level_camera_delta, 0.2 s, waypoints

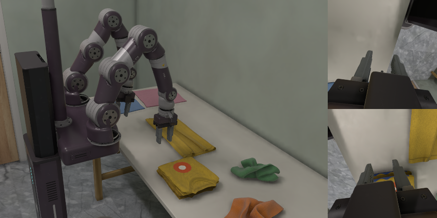R 23 766 1333, -4 100 -2, 87 4 50, 44. L -197 768 1586, -18 98 -10, -85 -21 -49, 44. Base. Camera 1648, 1 42 91, 100 -3 0

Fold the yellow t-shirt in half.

R513512514500500500486 L530512514500500500489 B500500500
